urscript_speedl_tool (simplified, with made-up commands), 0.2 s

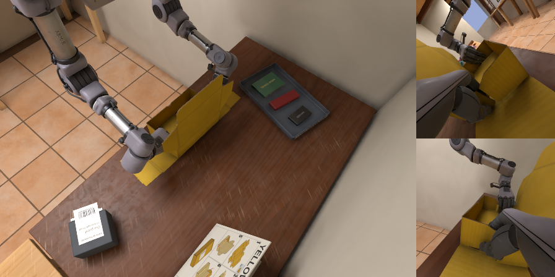R -157 938 516, -11 90 41, 70 -22 68, 0, tips 15 43 123, 21 55 125, 5 55 126, -12 56 122, -29 51 110. L 43 951 665, 6 96 -27, 65 17 74, 0, tips 12 -40 124, 21 -52 125, 5 -52 125, -11 -53 122, -30 -55 109. Base. Camera 1769, 4 87 48, 100 -5 0

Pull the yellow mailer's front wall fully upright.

right: speedl(in_tool([-0.007, -0.007, 0.003, 0.01, 0.03, 0.02]), a=5)
right: rq_move(255)
right: set_thumb([0.000, 0.000, 0.000])
right: set_index([0.000, 0.000, 0.000])
right: set_middle([0.000, 0.000, 0.000])
right: set_ring([0.005, -0.007, -0.004])
right: set_little([0.000, 0.000, 0.000])
left: speedl(in_tool([0.000, 0.000, 0.000, 0.00, 0.00, 0.00]), a=5)
left: rq_move(255)
left: set_thumb([0.000, 0.000, 0.000])
left: set_index([0.000, 0.000, 0.000])
left: set_middle([0.000, 0.000, 0.000])
left: set_ring([0.000, 0.000, 0.000])
left: set_little([0.000, 0.000, 0.000])
set_base([0.000, 0.000, 0.00])
